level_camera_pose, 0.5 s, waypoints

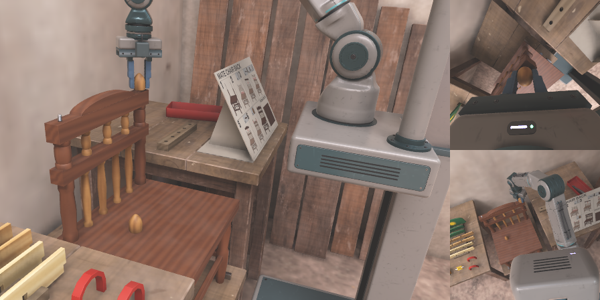R -215 233 1008, 0 100 0, 91 0 42, 30. Base. Camera 1255, 3 38 93, 100 -8 0
R446558502500600500591500542030 B500500500

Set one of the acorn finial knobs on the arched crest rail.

R446559502500600500572500431025
